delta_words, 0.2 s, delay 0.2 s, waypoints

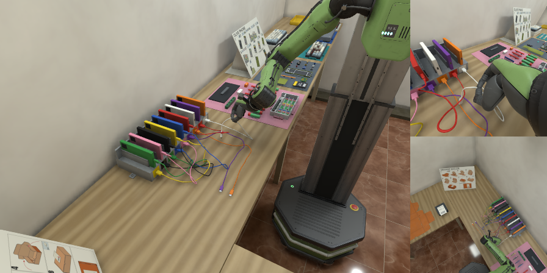R 102 673 946, -46 89 -5, -4 4 100, 0, tips 18 38 106, 19 50 107, 7 45 63, -10 43 55. Base. Camera 789, -2 63 78, 100 2 0

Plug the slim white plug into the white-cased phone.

R left 9 down 1 near 21 ccw 1 tipright 2 open 1t502511494i503490493m500500501r499500500 B500500500
